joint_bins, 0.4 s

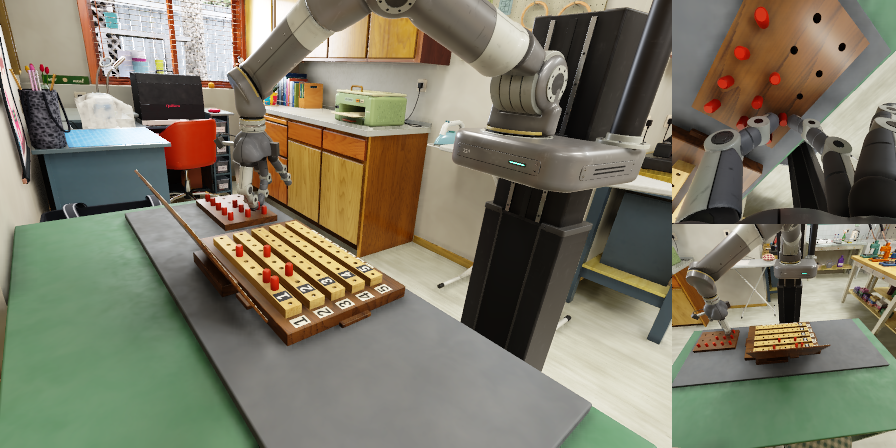R joints -4 65 -58 92 40 68 47, 539 -348 57, -5 -5 -100, -73 -68 7, 10, tips 0 -19 176, 30 121 160, 0 14 179, -30 124 157. Torso joints 845. Camera 817 528 362, -47 -80 -37, -87 49 6

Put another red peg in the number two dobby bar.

126 123 125 129 122 132 129 0 128 152 116 128 119 136 128 94 105 128 120 135 128
